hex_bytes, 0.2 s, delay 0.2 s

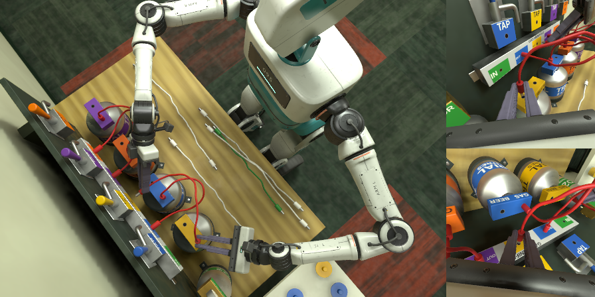R -251 1074 131, -10 68 -72, 51 -59 -63, 15. L -70 1092 -39, -88 45 13, 15 0 99, 15. Base. Camera 1354, 0 97 23, 100 0 0

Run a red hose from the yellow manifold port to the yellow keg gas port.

800800800800800800FF2800800800800800800FF3800800800
